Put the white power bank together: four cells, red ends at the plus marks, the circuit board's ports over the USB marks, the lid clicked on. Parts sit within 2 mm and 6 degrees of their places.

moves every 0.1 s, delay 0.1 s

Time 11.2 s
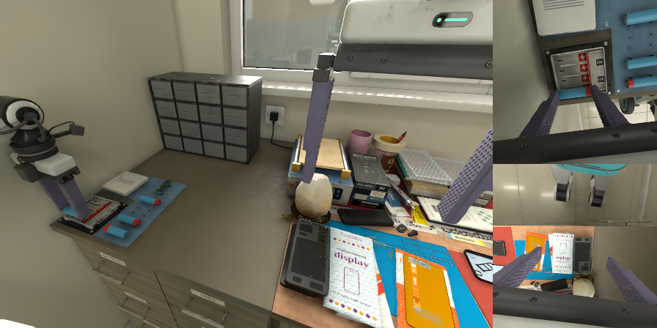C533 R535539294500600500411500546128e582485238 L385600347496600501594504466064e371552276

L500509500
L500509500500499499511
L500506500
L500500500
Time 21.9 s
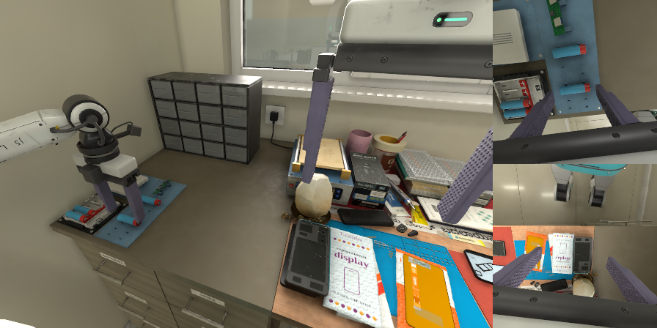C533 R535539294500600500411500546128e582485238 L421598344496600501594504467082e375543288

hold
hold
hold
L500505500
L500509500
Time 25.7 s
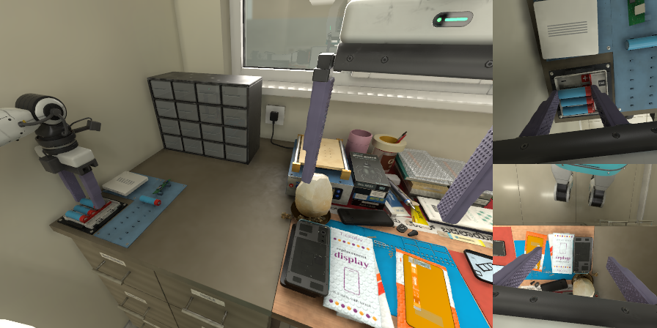C533 R535539294500600500411500546128e582485238 L389601357496600501594504467064e373544284

L500509500500499500511
L500505500
L500500500
hold
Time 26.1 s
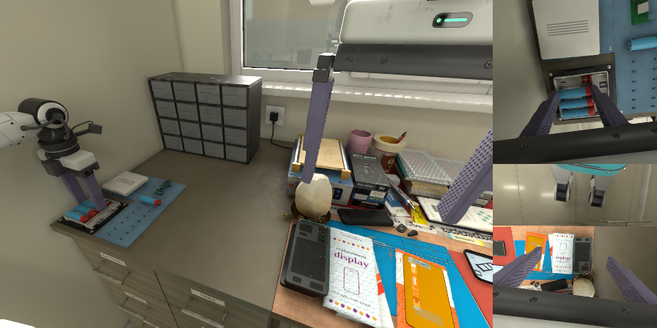C533 R535539294500600500411500546128e582485238 L389603357496600502594504467064e373544284

hold
hold
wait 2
L500494500
L502488500500500500507
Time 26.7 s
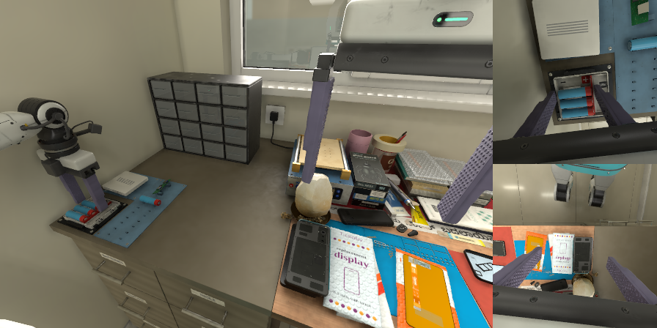C533 R535539294500600500411500546128e582485238 L389603357496600501595504468075e373544284

L510485501
L521486503
L536491506
L547496508
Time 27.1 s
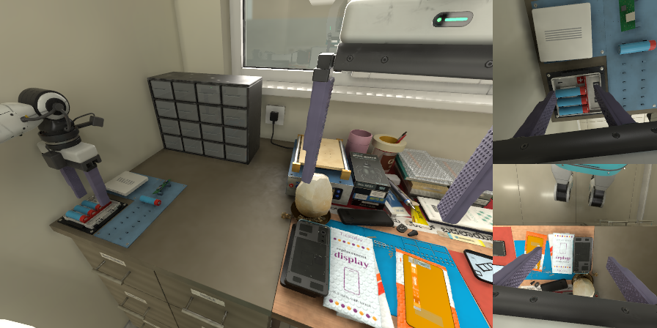C533 R535539294500600500411500546128e582485238 L393597358496600502594504468075e374543286

L554499509
L554500509500501499500
L548502507e518488522
L539503506e515488518
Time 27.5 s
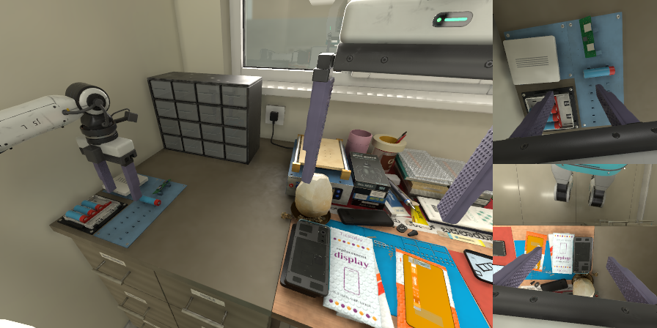C533 R535539294500600500411500546128e582485238 L415596361496600501594504467082e380539296

L526504504
L514507502
L505505501
L502502500500500500500
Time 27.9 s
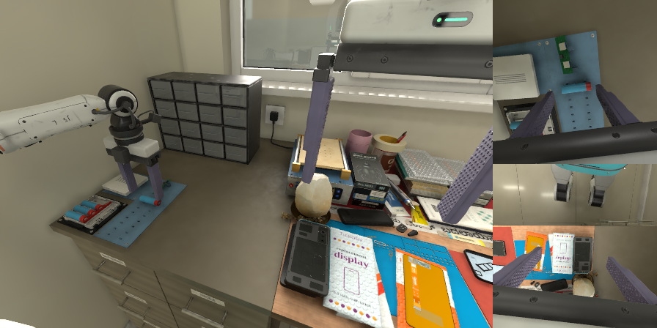C533 R535539294500600500411500546128e582485238 L427598363496600501594504467082e385536302

hold
L500500500
hold
L499504500
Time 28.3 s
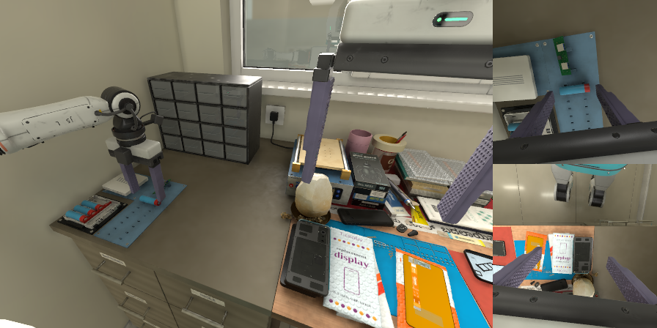C533 R535539294500600500411500546128e582485238 L428599363496600501594504467082e386536302

L500509500
L500511500
L500510501500500500477
L500507501
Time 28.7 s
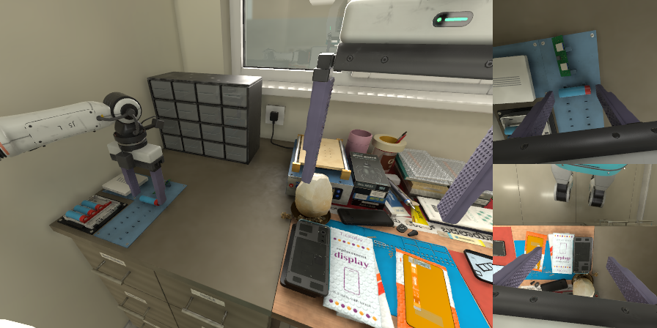C533 R535539294500600500411500546128e582485238 L428602363496600501594504467082e386536302

hold
hold
hold
hold
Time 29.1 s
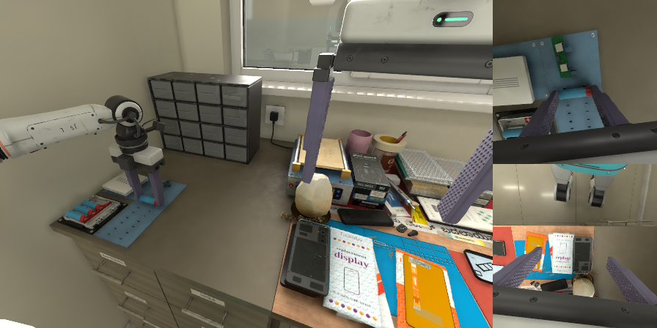C533 R535539294500600500411500546128e582485238 L428603364496600501594504467064e386536302

hold
L500500500500500500493
hold
L500500500500500500504
hold
L500499500
L500494500
L499488500
L494482499
L486479499
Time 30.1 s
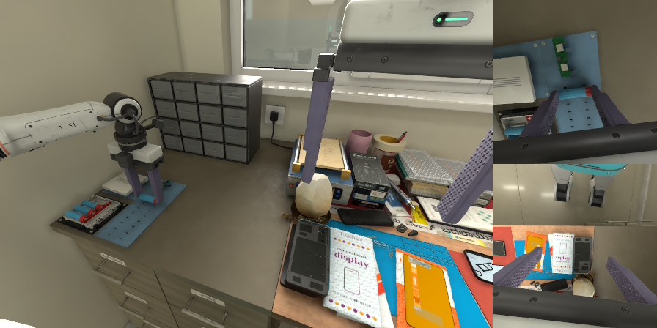C533 R535539294500600500411500546128e582485238 L428601364496600501594504467064e386536302

L471485499
L456493499
L446498499
L445499499
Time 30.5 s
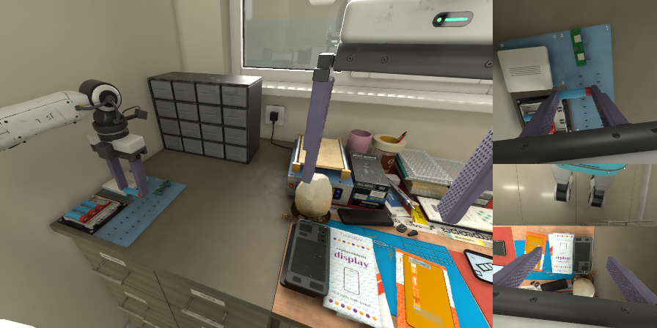C533 R535539294500600500411500546128e582485238 L416595363497600501594504467064e381538297

L450501498
L459503499
L473505500
L486506500
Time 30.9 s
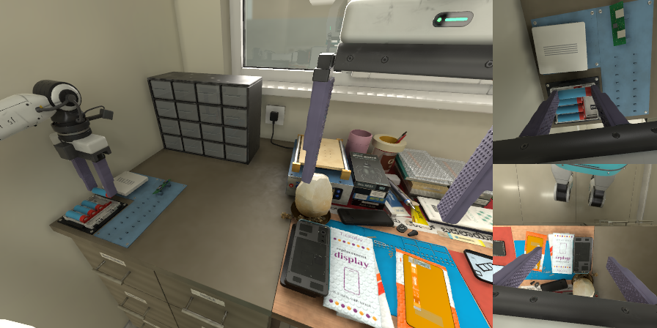C533 R535539294500600500411500546128e582485238 L394595363497600501594503467064e377541290

L494504500
hold
hold
hold
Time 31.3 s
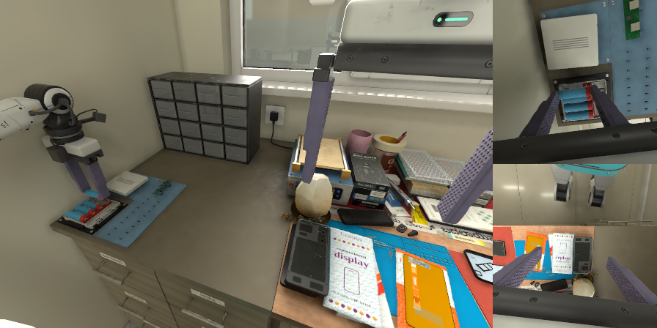C533 R535539294500600500411500546128e582485238 L390597363496600501594504467064e376541289

L501506500
L501511500
L500513500
L500511500
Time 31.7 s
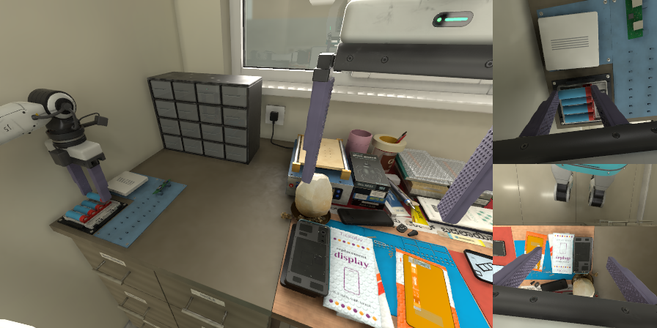C533 R535539294500600500411500546128e582485238 L390600363496600501594504467064e376542289

L500509500
L500509500500500500511
L500506500
L500500500
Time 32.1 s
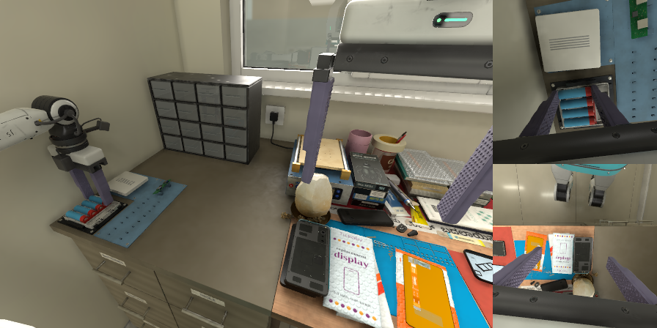C533 R535539294500600500411500546128e582485238 L390603363496600502594504467064e376542289

hold
hold
hold
hold
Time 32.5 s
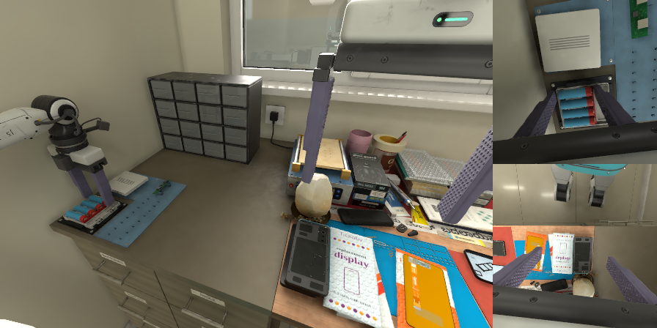C533 R535539294500600500411500546128e582485238 L390603363496600501594504467075e376542289

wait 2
L500494500
L502488500500502499488
L509485504499509498500
L517486509499518498500
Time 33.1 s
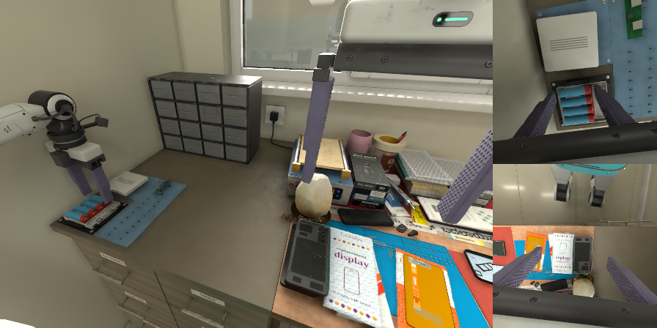C533 R535538294500600500411500546128e582485238 L391599363497600501593503464075e376542289

L527491514499531496500
L535496518499541494500
L539500520499545493500e520487525
L541500521500546492500e522487525
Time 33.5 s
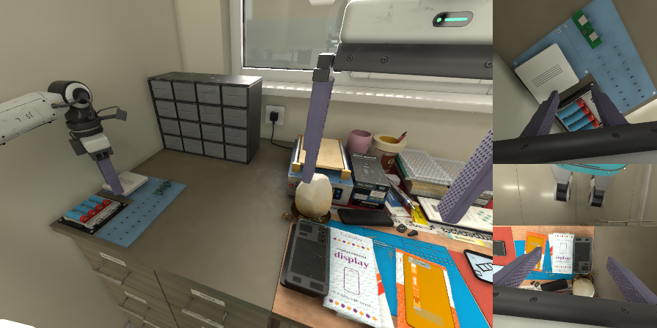C533 R535539294500600500411500546128e582485238 L404596369504600499565496424063e381539297

L541499521502547492500e524488525
L540501520504546492500
L536502519505540492500
L530504515504533493500
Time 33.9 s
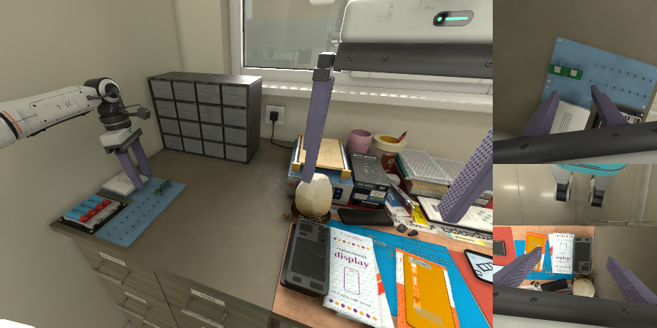C533 R535538294500600500411500546128e582485238 L421596378514599495501495400063e391534308

L519507509503522495500
L509508505502511497500
L503506502501504499500
hold
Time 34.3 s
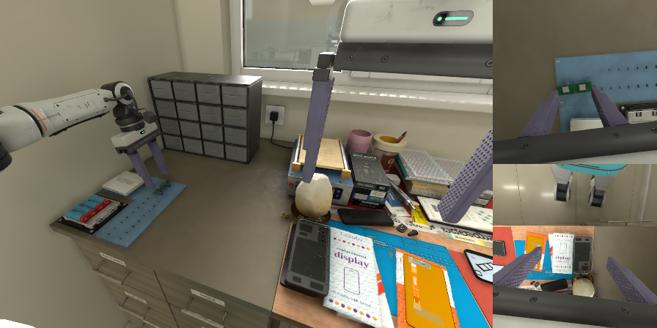C533 R535538294500600500411500546128e582485238 L429599382519598494473499404063e397534313

hold
hold
L499504500
L499509500
L500511500
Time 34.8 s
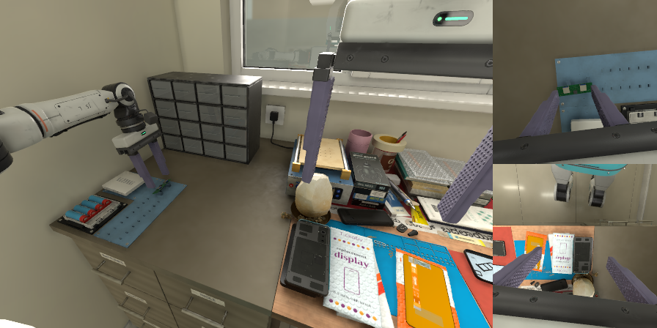C533 R535538294500600500411500546128e582485238 L429600382519598494473500404063e397534313

L500510500500500500479
L500507500
hold
hold
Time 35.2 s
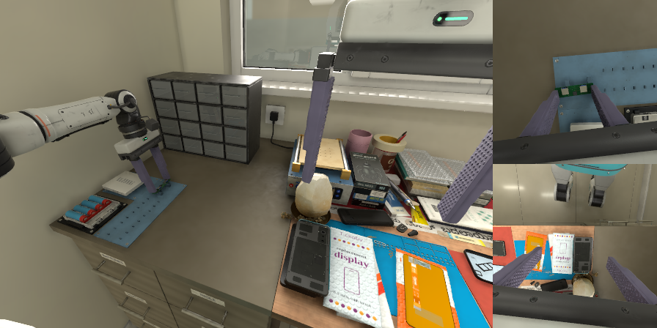C533 R535538294500600500411500546128e582485238 L429604382519598494473499404062e397536313

L500500500
hold
L500500500500500500492
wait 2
L500494500
L499487499
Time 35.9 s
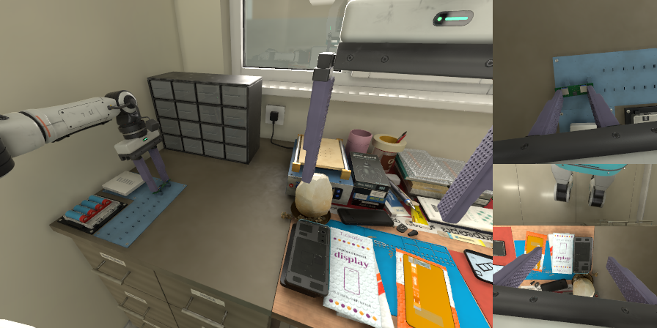C533 R535538294500600500411500546128e582485238 L429604382519598494473499404048e397536313

L493482492501500503500
L485483484502501506500
L474489472503502511500
L464496462504502514500
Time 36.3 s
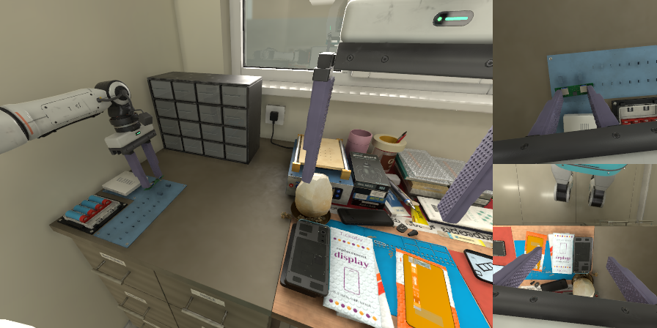C533 R535538294500600500411500546128e582485238 L424597377512599497472500404048e393534309

L459499457505502516500
L459500456504502517500
L464501461503502515500
L470503468503502513500
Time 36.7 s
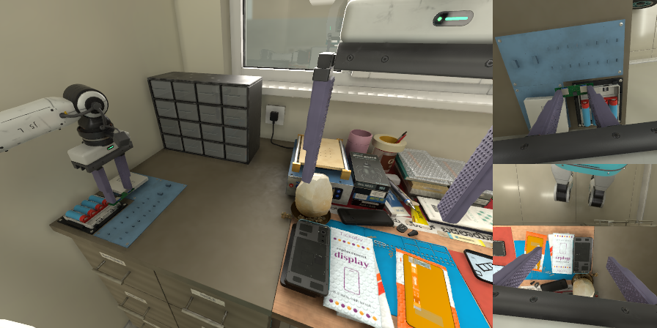C533 R535538294500600500411500546128e582485238 L407596359489599505469501405048e379540293

L479505478501501509500
L488506488500500505500
L495505495
hold
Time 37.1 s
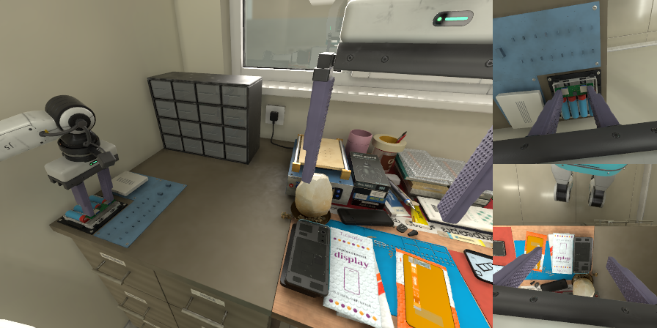C533 R535538294500600500411500546128e582485238 L399598351478597508467500406048e373544284

hold
hold
L500503500499500501500
L499507499497500501500
L499508500497500501500
